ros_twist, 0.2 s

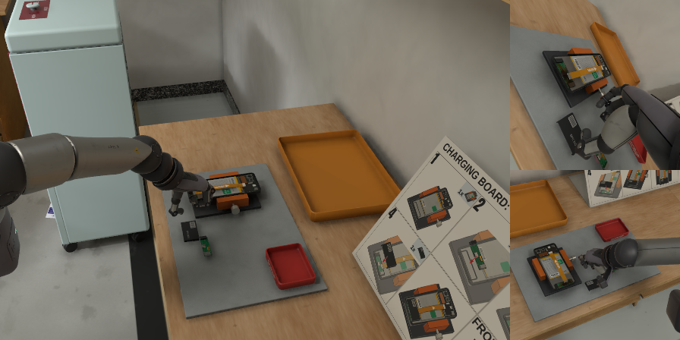R 487 -38 877, -1 -3 -100, 96 29 -2, 26, tips 13 12 91, 13 65 91, 5 36 62, -8 34 56. Base. Camera 383 -870 1574, 22 78 -58, 96 -27 1

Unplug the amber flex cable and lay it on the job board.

twist: {linear: {x: 0.067, y: 0.072, z: 0.024}, angular: {x: 0.04, y: 0.00, z: 1.02}}
gripper: {position: 0.026}
thumb: {thumb_x: 0.000, thumb_y: 0.000, thumb_z: 0.000}
index: {index_x: 0.000, index_y: 0.000, index_z: 0.000}
middle: {middle_x: 0.000, middle_y: 0.000, middle_z: 0.000}
ring: {ring_x: 0.000, ring_y: 0.000, ring_z: 0.000}
cmd_vel: {linear: {x: 0.000, y: 0.000}, angular: {z: 0.00}}
